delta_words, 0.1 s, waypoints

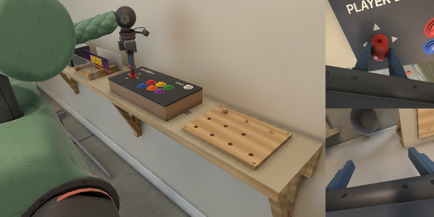R 425 171 429, 0 100 0, -60 0 80, 110. L -166 370 1080, 0 100 0, 26 0 -97, 33. Camera 491, -3 49 87, 100 7 0

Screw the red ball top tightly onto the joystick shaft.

R right 0 tipaway 0 L near 1 ccw 1 open 7
